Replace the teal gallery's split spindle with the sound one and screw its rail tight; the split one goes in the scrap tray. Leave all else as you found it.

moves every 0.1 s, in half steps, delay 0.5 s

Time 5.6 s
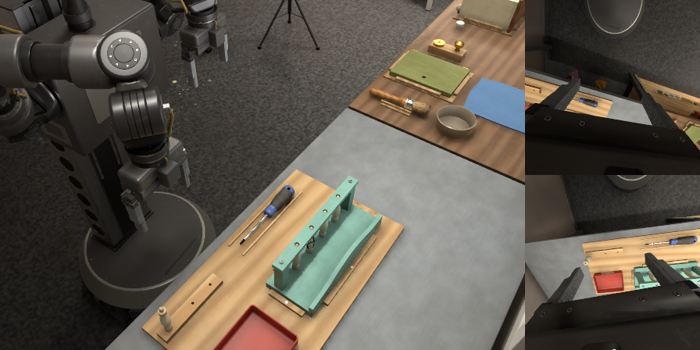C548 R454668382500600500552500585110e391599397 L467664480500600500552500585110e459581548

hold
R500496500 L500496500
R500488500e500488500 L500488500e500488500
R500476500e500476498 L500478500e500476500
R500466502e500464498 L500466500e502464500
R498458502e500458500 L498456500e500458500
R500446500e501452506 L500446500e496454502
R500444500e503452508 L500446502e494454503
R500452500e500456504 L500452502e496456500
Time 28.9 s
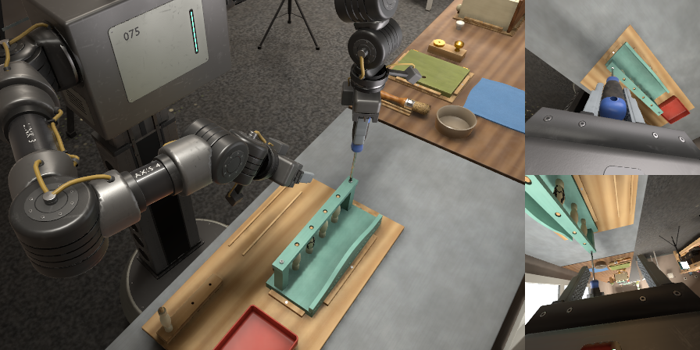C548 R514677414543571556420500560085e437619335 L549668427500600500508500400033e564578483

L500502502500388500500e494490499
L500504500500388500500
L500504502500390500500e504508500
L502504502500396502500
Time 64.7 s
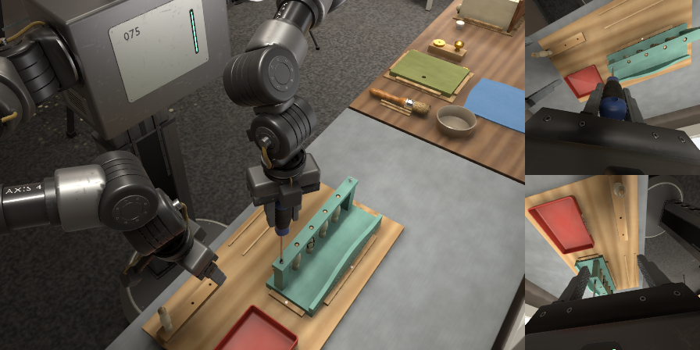C548 R471685360519595524421500561085e401605326 L508668373500600500595500530032e523585432

L500498502500608500500
L500498502500610500500
L500498504498610500500
L500498502498610500500
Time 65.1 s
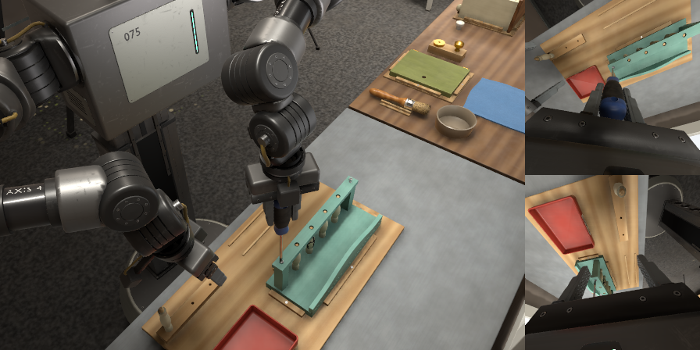C548 R471685360519595525421500561085e401605326 L507666373500600500600500509032e521582433

L500500502500608500500
L498500502500610498500e492492501
L498500502500608498500e504502502
L500498502500608500500e506502503
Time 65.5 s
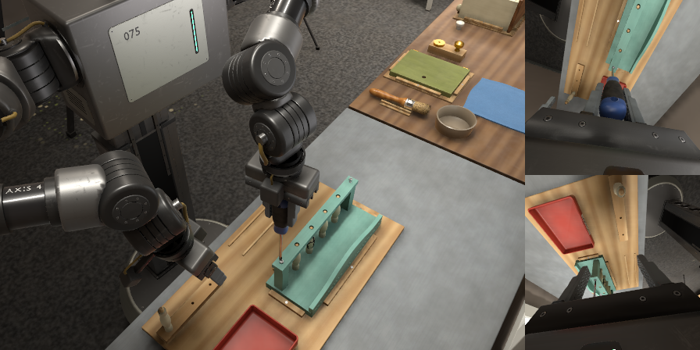C548 R471685360519595524421500561085e401605326 L507666373500600501582501443032e519578434

L504498502500608500500e502498504
L502498502500610500500e500496504
L502500502500610500500e500498502
L502500500500610500500e502500502
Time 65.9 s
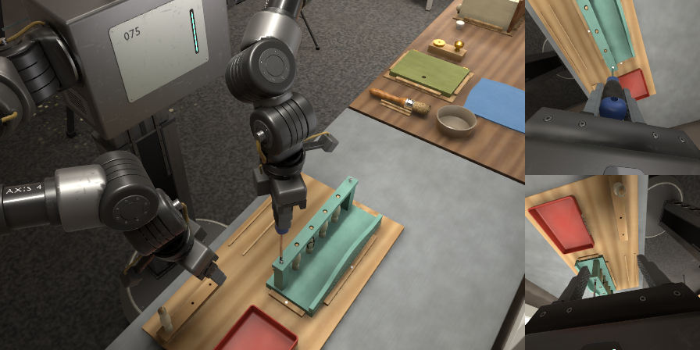C548 R471685360519595524421500561085e401605326 L507666373500600500516500401032e517575435

L502498500500610500500e500498502
L502498500500610500500e500498502
L502500500500608500500e502500502
L502500502498610500500e504502500
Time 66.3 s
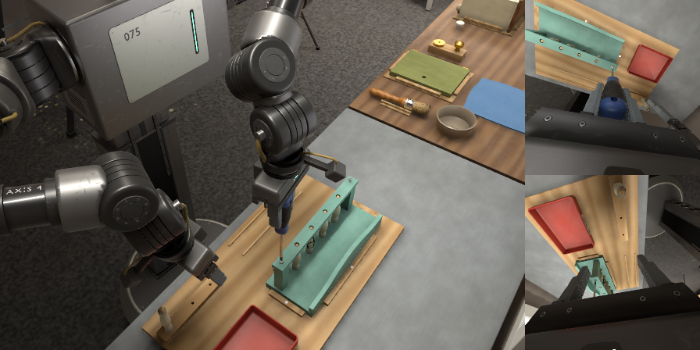C548 R471685360519595524421500561085e401605326 L507666374500600500433500426032e517575435

L502500502498610500500e502500500
L500498498500610500500e498500500
L500498498500612500500e496500497
L500500498500610500500e498502498
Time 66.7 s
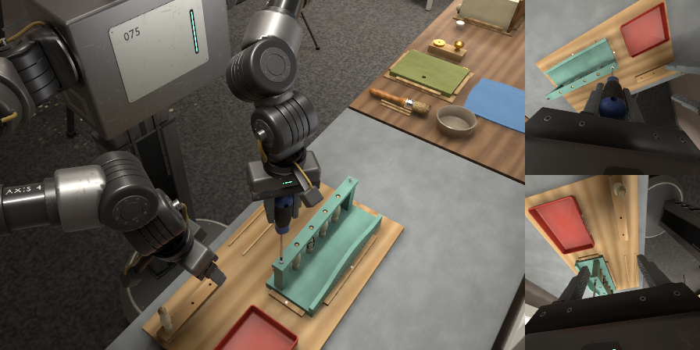C548 R471685360519595524421500561085e401605326 L508666374500600500401500486032e517575435

L500502498500602500500e502506498
L500508500500566500500
L500514502500518500500
L500512502500460500500
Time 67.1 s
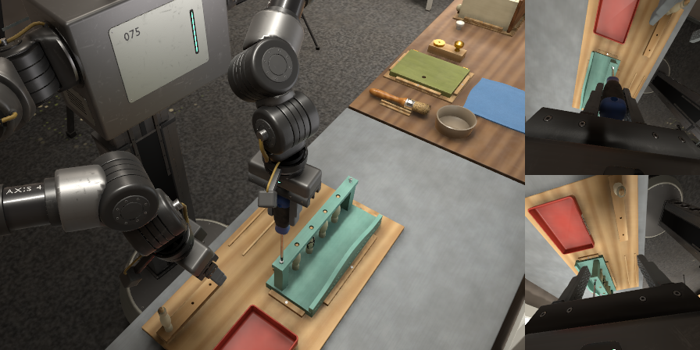C548 R471685360519595524421500561085e401605326 L508666373500600500421500562032e517575435

L498512504500416500500
L502512502502394502500
L500510502502388502500
L500510502502388502500
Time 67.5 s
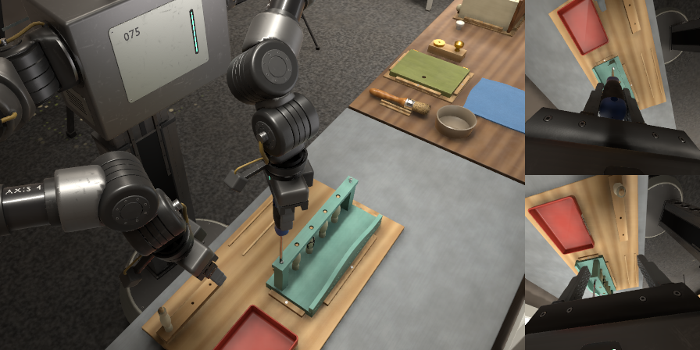C548 R471685360519595524421500561085e401605326 L508667373500600500478500598032e518576434

L498512504500386502500
L498512504500388502500e515526494
L498512500502388502500e506516497
L496510500502388502500e500508496
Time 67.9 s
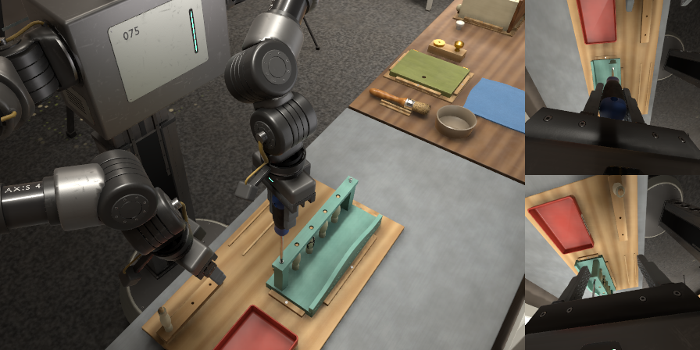C548 R471685360519595524421500561085e401605326 L508667373500600500428500569032e521580434

L496512500502388502500e500508496
L496512498502388502500e500508498
L498510502500388504500e502504498
L498510500500388504500e506508499
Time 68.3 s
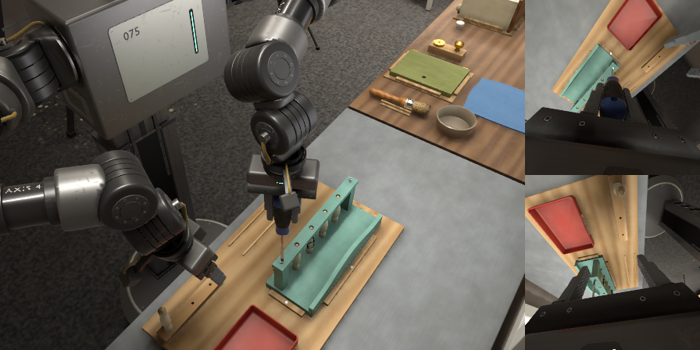C548 R471685360519595524421500561085e401605326 L508667374501600499400501506032e524583433

L498510500500388504500e506510497
L496510498500388502500e500504498
L496512498500388502500e502506498
L496512498500388502500e504510498
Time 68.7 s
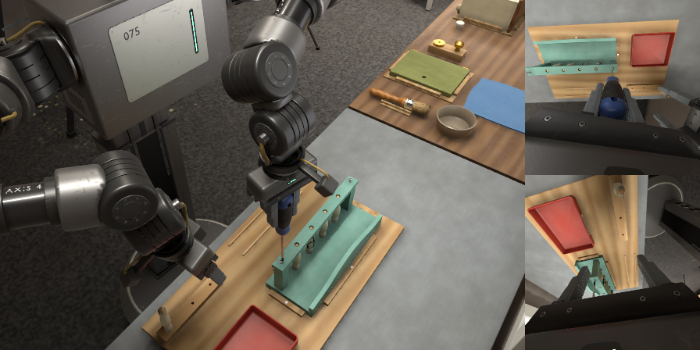C548 R471685360519595524421500561085e401605326 L508667374501600500426501432032e523584433

L498510496500388502500e502508498
L502510496500388502500e502508498
L502510498500388502500e504508498
L502510498500388502500e504506500
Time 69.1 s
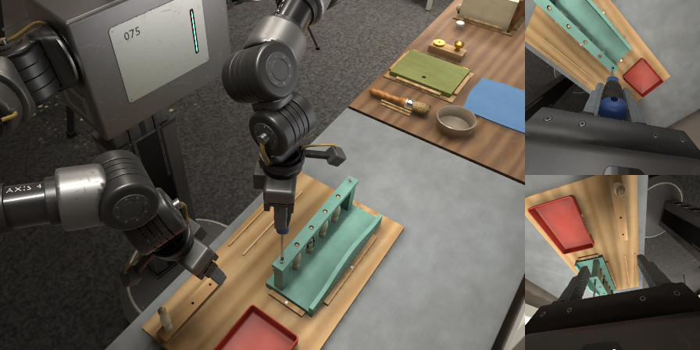C548 R471685360519595524421500561085e401605326 L507667374501600500507500400032e522583433

L502510500500388502500e502502500
L502512500500388502500e506508499
L502512500500394502500e507518493
L502512498502432502500
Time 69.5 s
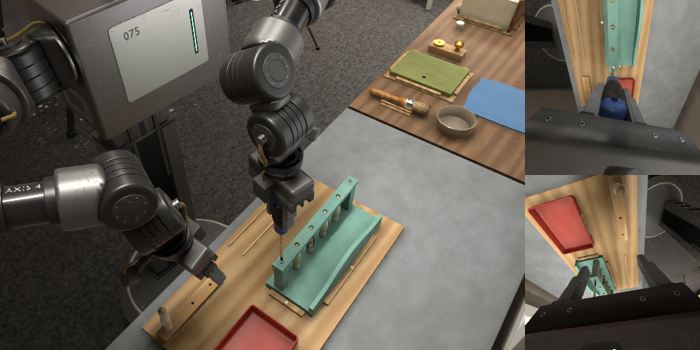C548 R471685360519595524421500561085e401605326 L507667373501600500570500428032e522584432

L500512498502472502500
hold
hold
L500506500
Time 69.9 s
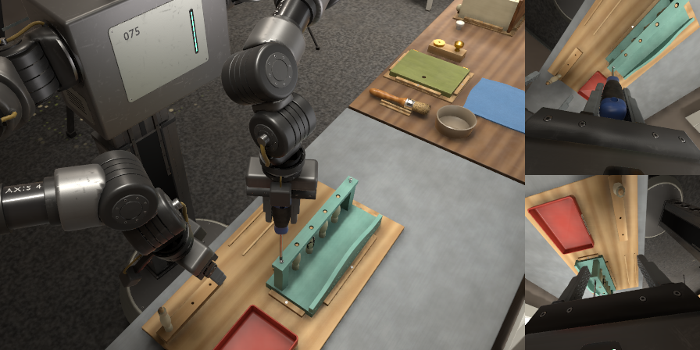C548 R471685360519595524421500561085e401605326 L507667373500600500599500510032e522585432

L500500502500502502500e500490504
L498490502500510500500e495478509
L498482502500522500500e491474509
L498484502500548500500
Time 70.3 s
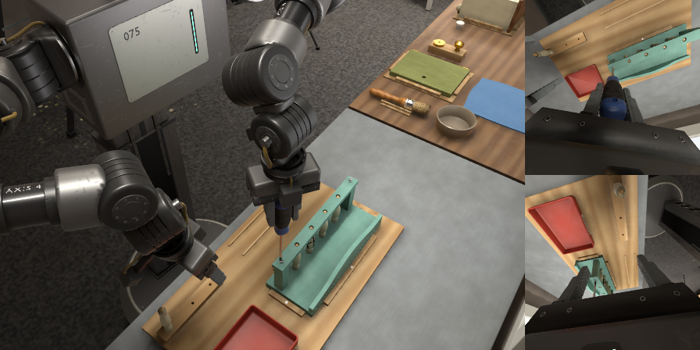C548 R471685360519595524421500561085e401605326 L508667373500600500595500530032e522585432

L498490502500576500500
L500496500500590500500
L502498500500590500500
L502498504498592500500
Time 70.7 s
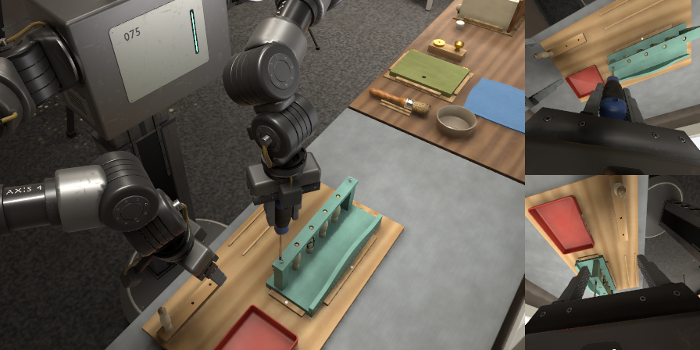C548 R471685360519595525421500561085e401605326 L508666373500600500596500527032e522583432

L502498504498590500500
L500498500500592500500
L500498500500592500500
L500496500500592500500
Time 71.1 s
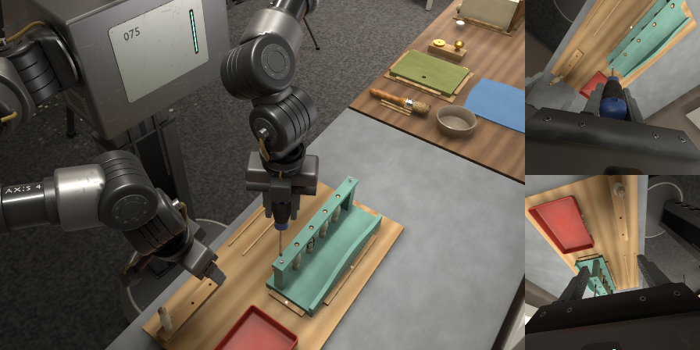C548 R471685360519595524421500561085e400605326 L507664373500600500598500480032e519579434

L498496502498590498500e497490504
L500498504498590500500e504498502
L502498502500592500500e502498502
L502498500500592500500e498498500
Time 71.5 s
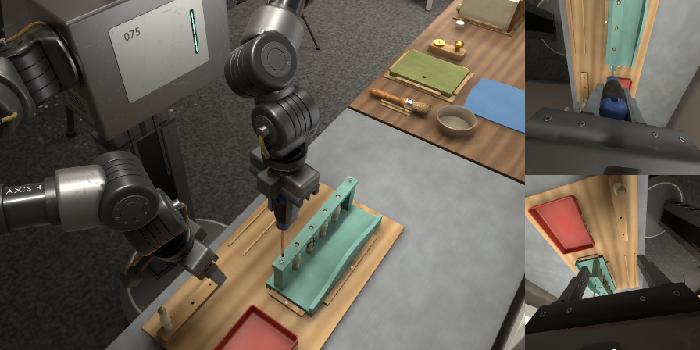C548 R471685360519595524421500561085e401605326 L507664373500600500557501418032e517574435

L500498500500592500500e500500500
L500498500500592500500
L500498500500592500500e498496504
L499498506498592498500e506502501
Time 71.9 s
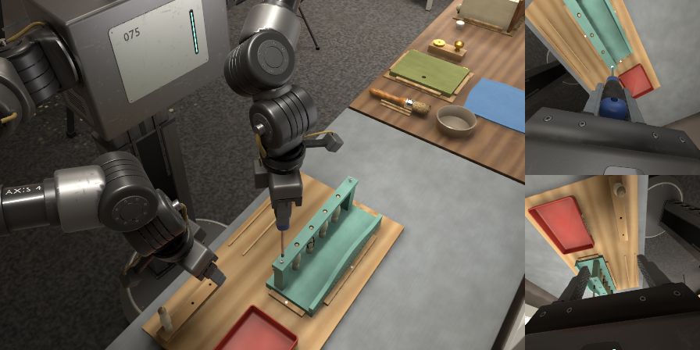C548 R471685360519595525421500561085e401605326 L507663373500600500502500400032e516573436

L500496504498590500500
L502496502500590500500e502498502
L502498500500584500500e502502498
L500500500500564500500
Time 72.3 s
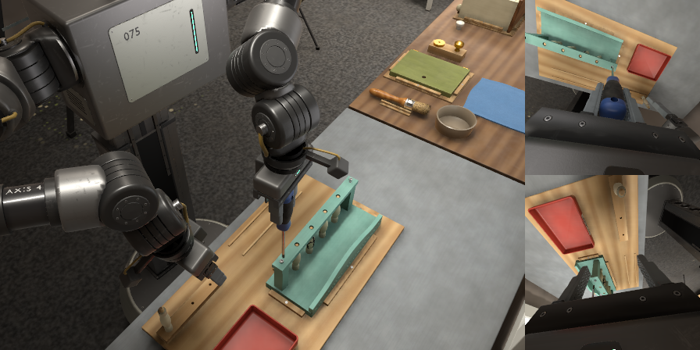C548 R471685360519595524421500561085e401605326 L508663373500600500433500426032e516572436

L500498500500542500500e500500500
L500498502500522500500
hold
hold
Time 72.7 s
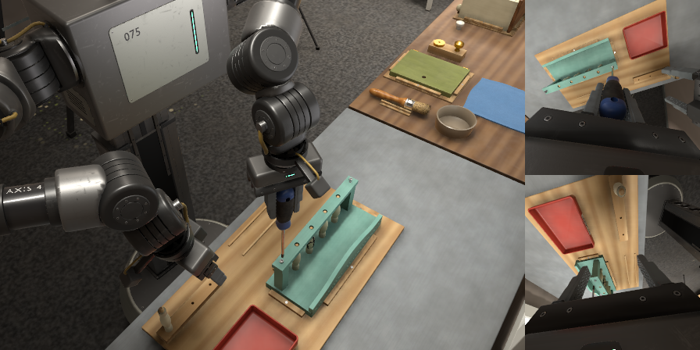C548 R471685360519595524421500561085e401605326 L508662374500600500403500475032e516572436

L500498500
L500500500500502500500
L496508500500516498500
L496516502500530498500
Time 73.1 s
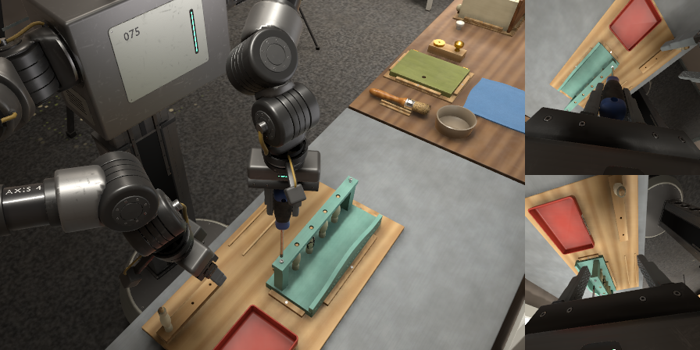C548 R471685360519595524421500561085e401605326 L508662374500600500400500509032e517572436

L496516502500536498500e508512497
L500514504498536500500e512510499
L502516502500522500500e506508499
L502516502500502500500
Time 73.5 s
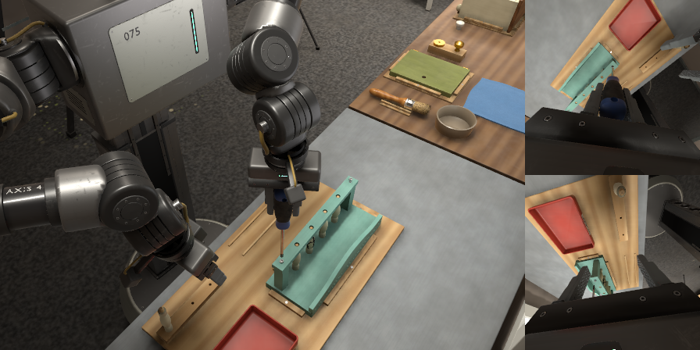C548 R471685360519595524421500561085e401605326 L508663374500600500401500512032e516572436

L498510500500458500500
L496510500500418500500
L496510500500398502500
L498510500500394504500
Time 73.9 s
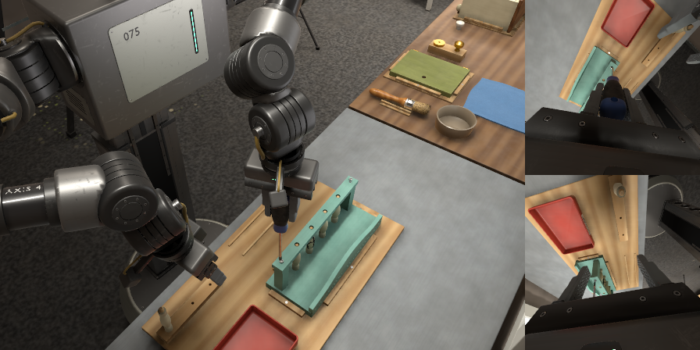C548 R471685360519595524421500561085e401605326 L507666374500600500406501534032e517574435

L498510500500394504500
L496510500500394504500
L496510498500396504500e509522493
L496510498500394504500e505520491
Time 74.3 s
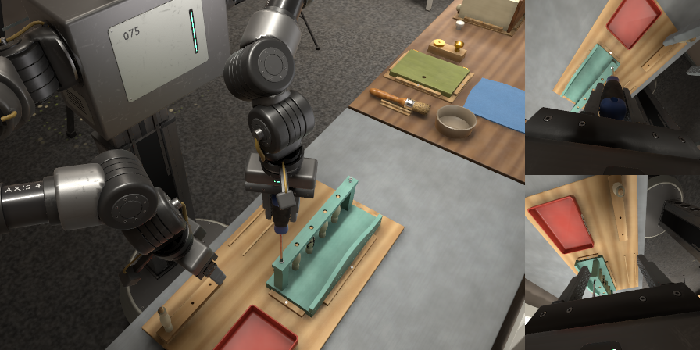C548 R471685360519595524421500561085e401605326 L507667374502600499400502499032e519577435

L496510497500394504500e505520491
L498510496500392504500e503514494
L497510494500392502500e498506496
L497510494500392502500e500510496
